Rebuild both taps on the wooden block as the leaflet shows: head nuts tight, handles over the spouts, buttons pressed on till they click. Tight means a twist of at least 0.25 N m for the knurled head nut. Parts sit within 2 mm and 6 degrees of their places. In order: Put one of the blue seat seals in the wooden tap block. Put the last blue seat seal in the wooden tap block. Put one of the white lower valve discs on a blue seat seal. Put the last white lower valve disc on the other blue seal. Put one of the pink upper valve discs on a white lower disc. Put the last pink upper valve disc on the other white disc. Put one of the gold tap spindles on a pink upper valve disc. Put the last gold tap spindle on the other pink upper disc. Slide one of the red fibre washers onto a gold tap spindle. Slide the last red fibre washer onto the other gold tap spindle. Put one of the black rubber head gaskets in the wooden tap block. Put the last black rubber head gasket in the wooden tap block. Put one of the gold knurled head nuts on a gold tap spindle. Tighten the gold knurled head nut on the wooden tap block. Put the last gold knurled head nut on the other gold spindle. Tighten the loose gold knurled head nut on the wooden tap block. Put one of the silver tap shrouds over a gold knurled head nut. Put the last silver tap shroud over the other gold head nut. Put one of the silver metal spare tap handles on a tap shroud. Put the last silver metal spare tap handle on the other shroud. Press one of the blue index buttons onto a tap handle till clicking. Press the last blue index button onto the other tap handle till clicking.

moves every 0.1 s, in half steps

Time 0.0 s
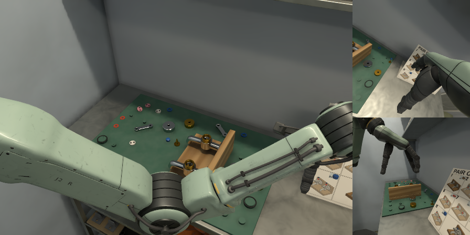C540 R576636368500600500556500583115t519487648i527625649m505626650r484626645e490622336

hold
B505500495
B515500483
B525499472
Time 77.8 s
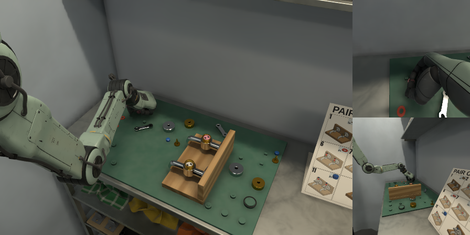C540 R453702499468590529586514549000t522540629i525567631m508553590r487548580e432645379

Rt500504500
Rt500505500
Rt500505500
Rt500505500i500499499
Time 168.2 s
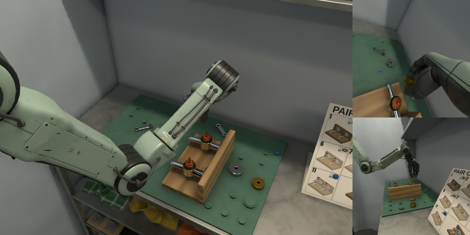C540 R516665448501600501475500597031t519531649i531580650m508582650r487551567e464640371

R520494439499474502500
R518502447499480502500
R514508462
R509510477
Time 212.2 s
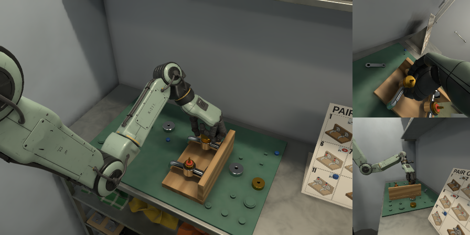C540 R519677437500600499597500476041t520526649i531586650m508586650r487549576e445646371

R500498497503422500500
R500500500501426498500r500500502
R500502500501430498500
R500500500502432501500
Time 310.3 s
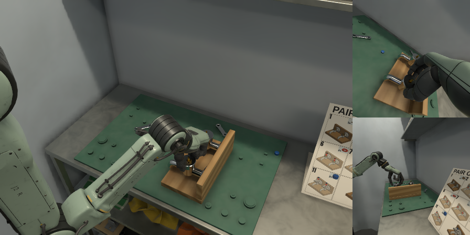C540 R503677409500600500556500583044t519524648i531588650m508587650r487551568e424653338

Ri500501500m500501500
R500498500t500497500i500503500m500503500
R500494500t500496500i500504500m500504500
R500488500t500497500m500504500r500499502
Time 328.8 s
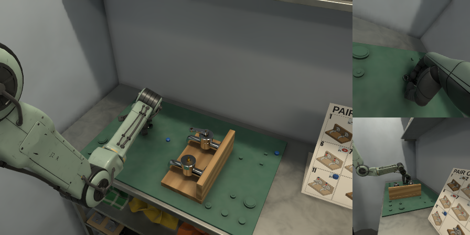C540 R458703473500600500470500595005t522536629i524568631m508553589r487548579e438648367

Rt501508497i501495496m500499496r500500496
hold
Rt501508497i501493497m500500496r500500496
R500498500m500500496r500500497
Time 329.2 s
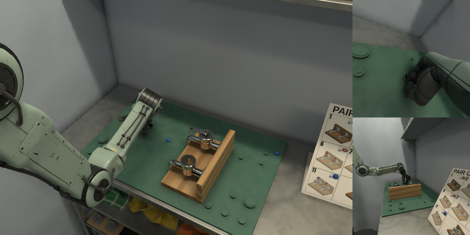C540 R458704473500600500470500595003t522538628i524569630m508552586r487548576e438648367

R500492500m500500496r500500497
R500488500m500500496r500501497
R500484500
R500486500m500500496r500501497
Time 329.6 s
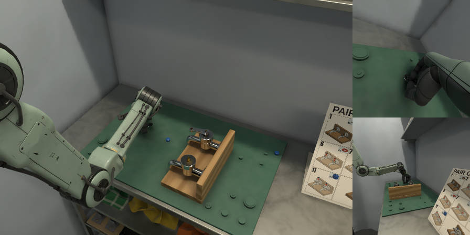C540 R458701473500600500470500595003t522538628i524569631m508552580r487549571e438648367

R500492500
Rm500501498r500501498
hold
Rm500502499r500502499
R500494500
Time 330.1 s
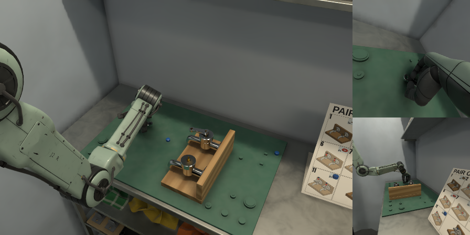C540 R458700473500600500470500595003t522538628i524569631m508553577r487551568e438648367

R500486500
R503474497500504500500
R505462494499506502500
R510450485499510502500
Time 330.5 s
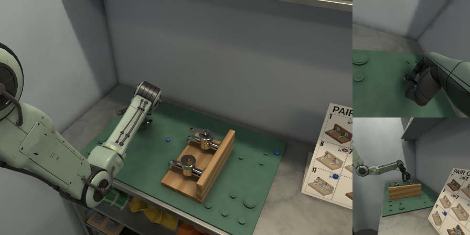C540 R459695473499600500472500596004t522538628i524569631m508554576r487552568e438648367

R519440471500518500500
R527440455500524500500
R536444442498528499500
R541452433497530500500
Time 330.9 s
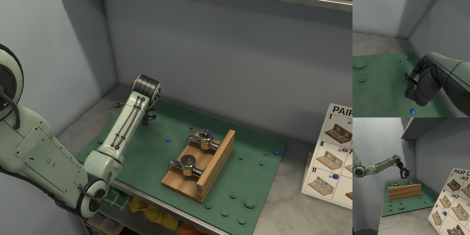C540 R465682463500600501489499599004t522538628i524569631m508554576r487552568e436650360

R542460431499532502500
R544468432497532500500
R545472431497532500500
R547474429498532499500
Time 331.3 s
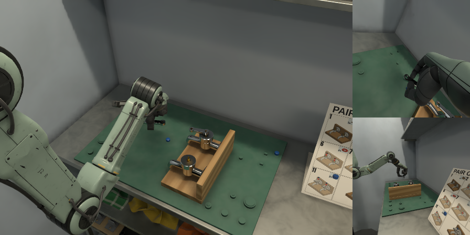C540 R473675450499600501511499599004t522538628i524569631m508554576r487552568e433652351

R546476427498532499500
R548480425497532500500
R550484422497530500500
R548486425498526499500
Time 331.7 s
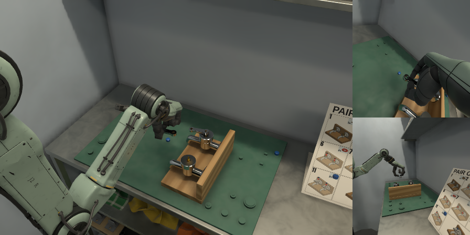C540 R485669432499600501537499593004t522538628i524569631m508554576r487552568e429653344

R544490430498524499500
R539492439497518500500
R533496449497510500500
R527500462
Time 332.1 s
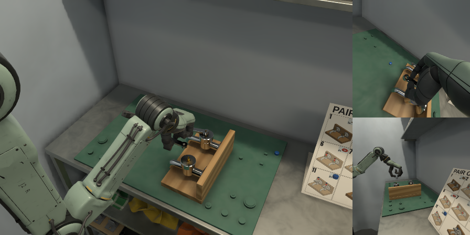C540 R494667418499600501550500587004t522538628i524569631m508554576r487552568e427653341

R518502476
R510504485
R504506493498500499500
R501504498
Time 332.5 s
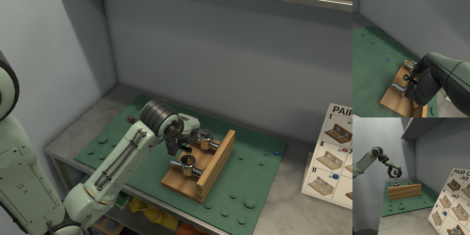C540 R497668414499600501550500587004t522538628i524569631m508554576r487552568e426653340

hold
hold
R499510502501500498500
R497520500503500497500
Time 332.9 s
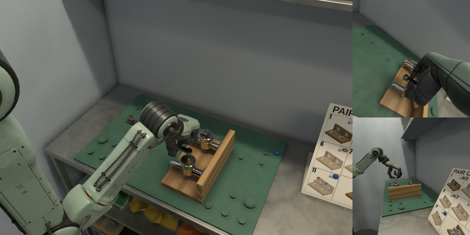C540 R497670414500600501550499587004t522538628i524569631m508554576r487552568e426653340

R497524500503498497500
R499522502503498497500
R500514500503500497500
R500508500
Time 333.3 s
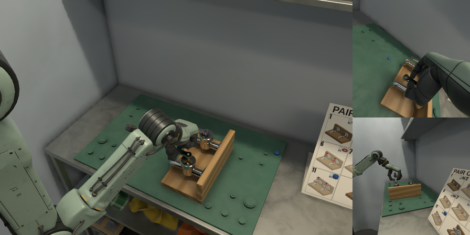C540 R496674414502600503549497587004t522538628i524569631m508554576r487552568e422653337

R500506500
R500508500
R500510500
R500512500
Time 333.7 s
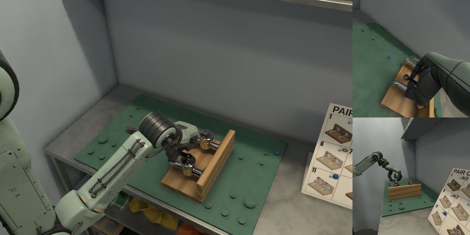C540 R496676414502600503549497587004t522538628i524569631m508554576r487552568e421653336

R500512500
R500510500
R500506500
R500504500
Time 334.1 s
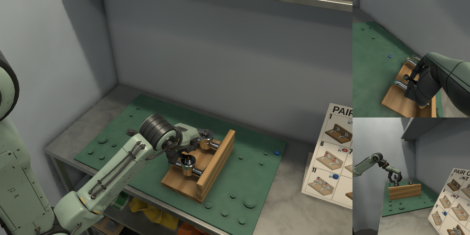C540 R497678414502600503549497587004t522538628i524569631m508554576r487552568e421653336

hold
hold
hold
hold
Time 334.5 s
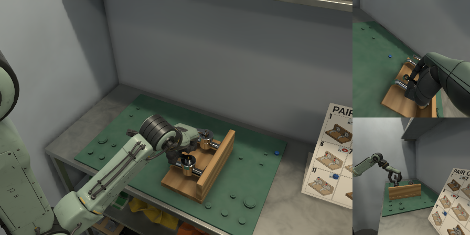C540 R496678414502600503549497587004t522539628i524569631m508554576r487552568e421653336

R500500500500504500500
R500500500498506499500
R499500502493504489500
R497502503490502481500t500505498i501494497
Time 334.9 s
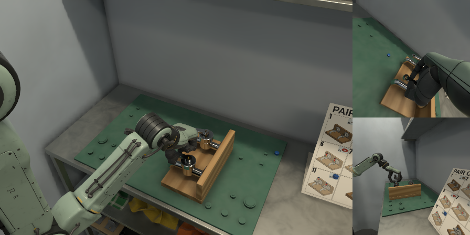C540 R497678414508600499552497586004t522539628i524569631m508554576r487552568e420653335

R496502502490500481500t500502499i500498499
R497502500492500485500t500499500i500501500
R499502502495500490500
Rt500499500i500501500
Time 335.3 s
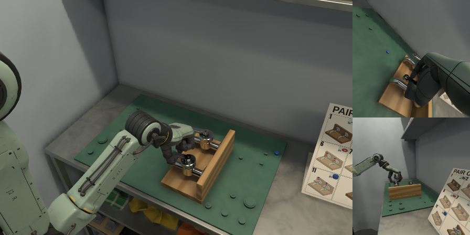C540 R497678415517598494551496586006t522537628i524570631m508554576r487552568e418652332

R500500500t500499500i500501500
Rt500497500i499503500
R500494500t500496500
R500488500t500498500i499503500m500499503r500499502
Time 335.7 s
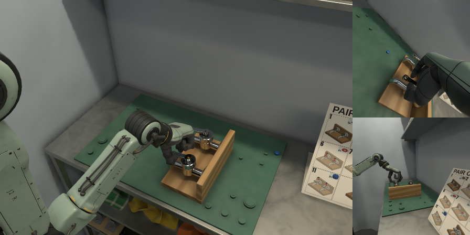C540 R497678415517598494551496586011t522534628i524573631m508554576r487552568e419652332

R500484500t500501500i500503499m500498508r500498506
R500484500t500503500m500498509r500499506
R500490500t500503500m500499508r500499507
Rm500500505r500499506
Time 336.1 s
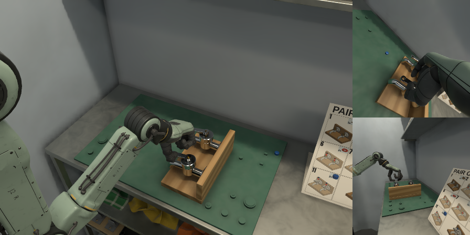C540 R497675415517598494551496586009t522536628i524575630m508552586r487550575e419652333

Rm500500504r500498504
Rr500499502
R500498500
R499490504r500500501
R498482512
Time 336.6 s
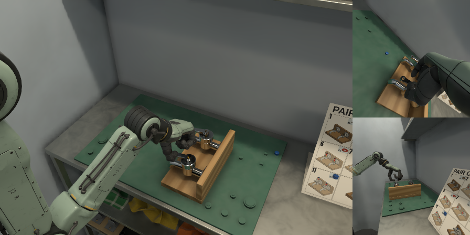C540 R496674415517598494551496586008t522537628i524576630m508552589r487548579e420652334

R495478527500500503500
R491480545t500501500i500499500
R485486564502498507500r500500499
R484494578504498508500r499500500
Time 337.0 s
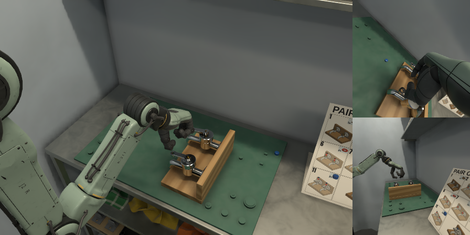C540 R494670424515599495551497586007t522538628i524575630m508552589r487548580e426653340

R484508584502498510500i500499500r500500499
R481524584504496511500t500503499i500497499m500500497r500500498
R484542578505496512500t500500501i500500501m500501500r500500501
R486556569507498511500t500499501i500501501r500500501
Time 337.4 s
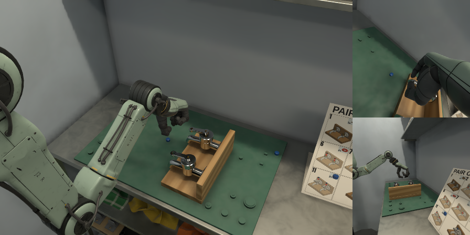C540 R490675443506600497549500587004t522539628i524573630m508552588r486548578e433652350

R489562553505498510500
R492564540505498507500
R494558529506500505500
R496550517505500504500
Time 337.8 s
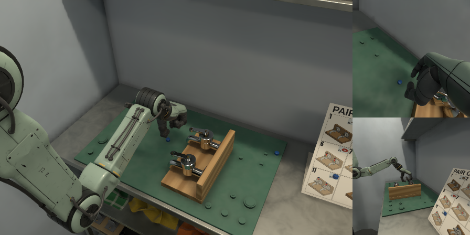C540 R488689453501600499549501587007t522538629i524575631m508553589r486548580e434652353

R498536509
R499524504
R499512502
R500504500
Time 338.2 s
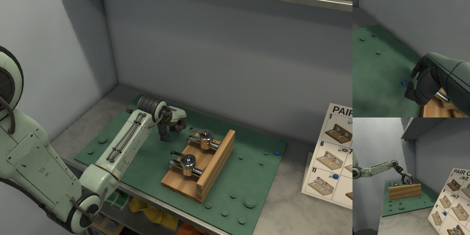C540 R487694455500600500548500587007t522538629i524575631m508553589r486548580e434652353

hold
hold
R496510502
R492520504
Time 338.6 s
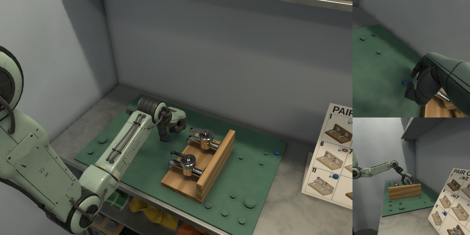C540 R487695455500600500548500587007t522538629i524575631m508553589r486548580e434652353

R493526505
R496528502
R499522502500500500500
R500518500
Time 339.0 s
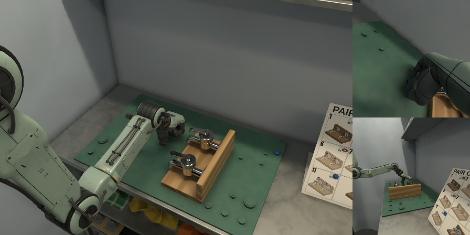C540 R486701456500600500548500588007t522538629i524575631m508553589r486548580e433652353

R500510500
R498508499
R500504500
hold
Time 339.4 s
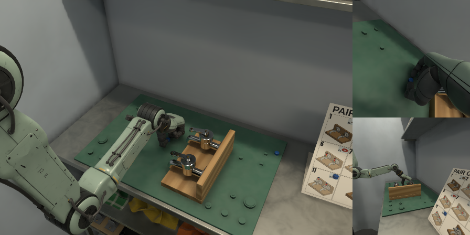C540 R486703456500600500548500587007t522538629i524575631m508553589r486548580e433652352

hold
Rt500502500i500498500
Rt500505500i500495500
Ri500495500
Rt500504500i501495500
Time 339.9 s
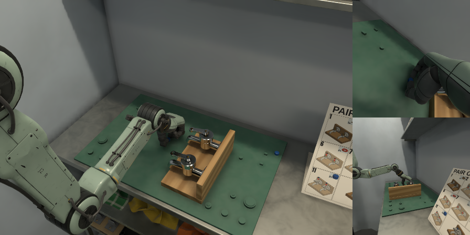C540 R486703456500600500548500587002t522541629i524571631m508553589r486548580e433652352

Rt500500499i500498499
Rt501502497i501497497m500499497r500500498
Rm500499496r500500496
Rt501504498i501496498
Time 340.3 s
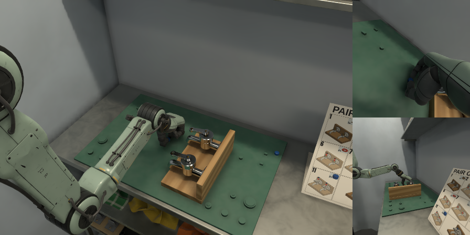C540 R486703456500600500548500587001t522541628i525570630m508552586r486549577e433652352

Rm500500496r500500496
R500496500t500505499m500500496r500500497
R500490500m500500496r500500497
R500486500m500500496r500501497
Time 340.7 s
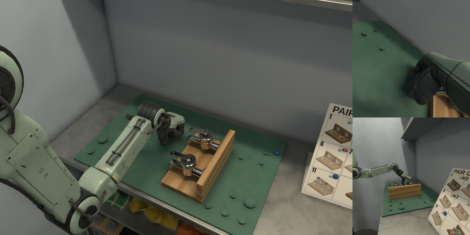C540 R486701456500600500548500587001t522541629i525570630m508552581r486549573e433652352

R500484500
R500488500m500500497r500501497
hold
Rt501505498m500501498r500501497
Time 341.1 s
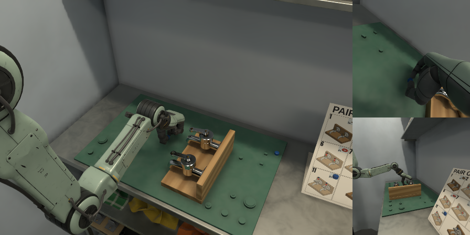C540 R486699456500600500548500587001t522541629i525570630m508552578r486550569e433652353

hold
hold
R500492500m500501499r500501499
R500480500
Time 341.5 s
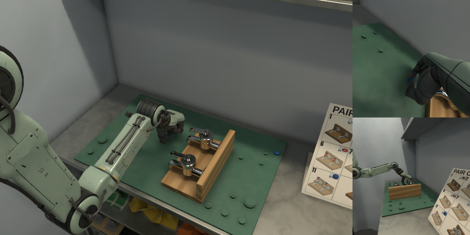C540 R486698456500600500548500587001t522541629i525570630m508554576r486551567e433652353

R501462498
R504448498
R511432496
R519420490
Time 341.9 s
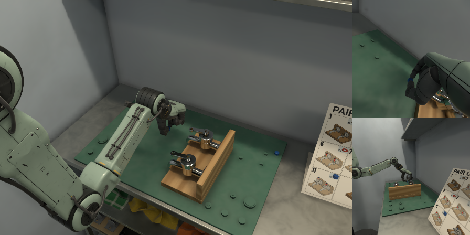C540 R487688455500600501549499587002t522541629i525570630m508554576r486551567e434651354

R537416481
R556420471
R572438461
R583456458
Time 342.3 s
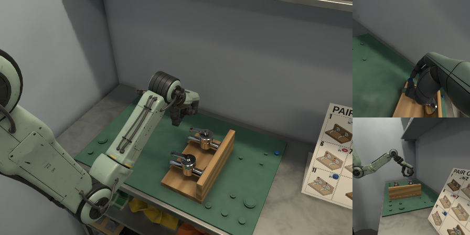C540 R501670448500600501548500587002t522541629i525570630m508554576r486551567e440650358

R583476458497500500500
R576492460
R562502466
R549510473
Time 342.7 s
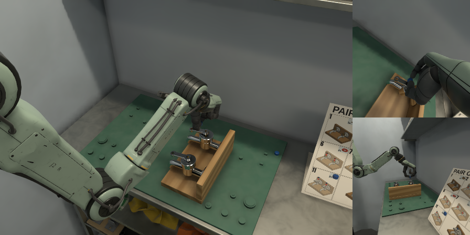C540 R517668439500600500548500588002t522541629i525570630m508554576r486551567e448648360

R534512482
R522512490
R510510495
R501508498
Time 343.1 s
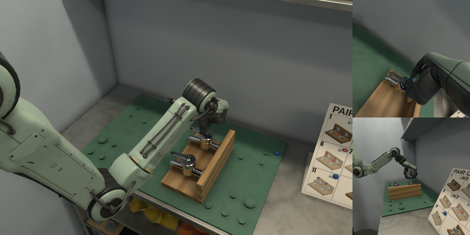C540 R521671437500600499548501588002t522541629i525570630m508554576r486551567e450648359

hold
hold
hold
R499504502
R499508502
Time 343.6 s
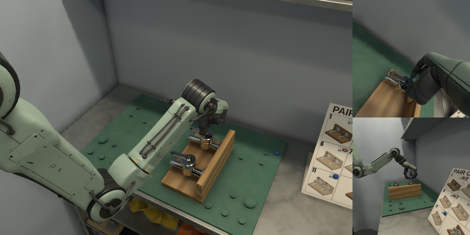C540 R521671437500600499548501587002t522541629i525570630m508554576r486551567e449648359

R500506500503500500500
R500504500
hold
hold
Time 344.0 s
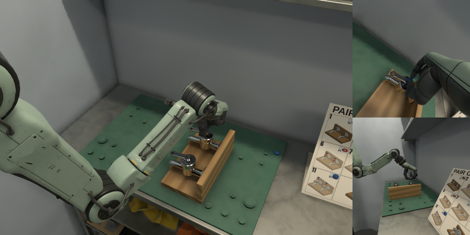C540 R520673437500600501548499587002t522541629i525570630m508554576r486551567e448648358

hold
R500502500
hold
R500504500
R500504500
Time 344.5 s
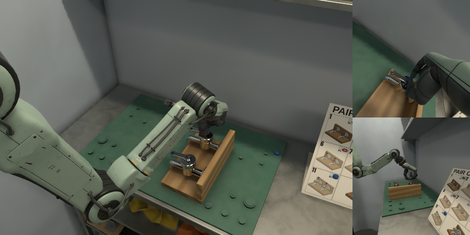C540 R520673437500600501548499587002t522541629i525570630m508554576r486551567e448649358

R500506500t502505497i500497499
hold
R500504500
hold
